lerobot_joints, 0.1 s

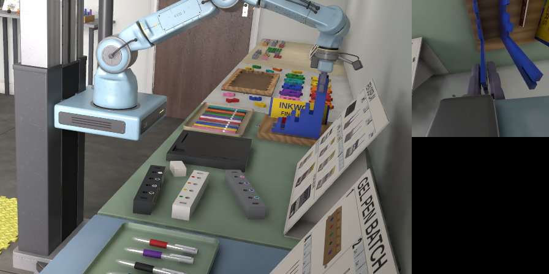R joints -5 52 -16 55 -14 89 145, 722 -25 182, 0 0 -100, 0 100 0, 12. Torso joints 471. Base. Camera 667 -1573 494, -17 93 -31, 97 21 9
{"j1.pos": -4.6, "j2.pos": 52.0, "j3.pos": -15.9, "j4.pos": 54.7, "j5.pos": -13.6, "j6.pos": 89.2, "j7.pos": 144.8, "grip.pos": 17, "t1.pos": 470.7, "forward.pos": 0.0, "left.pos": 0.0, "turn_left.pos": 0.0}

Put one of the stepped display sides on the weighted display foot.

{"j1.pos": -4.7, "j2.pos": 52.1, "j3.pos": -15.9, "j4.pos": 54.5, "j5.pos": -13.6, "j6.pos": 89.3, "j7.pos": 145.0, "grip.pos": 15, "t1.pos": 470.7, "forward.pos": 0.0, "left.pos": -0.1, "turn_left.pos": 0.0}
